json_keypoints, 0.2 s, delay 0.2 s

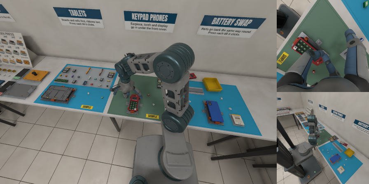R 427 292 75, 0 0 -100, 100 -6 0, 0, tips 0 -6 158, 97 0 156, 0 9 158, -97 0 156. Base. Camera 13 171 693, 59 6 -81, 11 -99 0
{"arm": {"points": [426.9, 291.8, 195.5, 416.9, 292.7, 75.5, 436.9, 291.6, 75.5], "thumb": [0.0, -5.7, 157.6], "index": [97.3, 0.0, 155.9], "middle": [0.0, 8.6, 157.9], "ring": [-97.2, 0.0, 155.6]}, "base": [0.0, 0.0, 0.000]}

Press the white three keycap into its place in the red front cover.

{"arm": {"points": [418.4, 279.6, 195.6, 409.0, 276.6, 75.6, 428.3, 281.6, 75.6], "thumb": [0.0, 14.6, 144.6], "index": [96.8, 0.0, 156.3], "middle": [0.0, -21.8, 136.5], "ring": [-98.1, 0.0, 155.2]}}
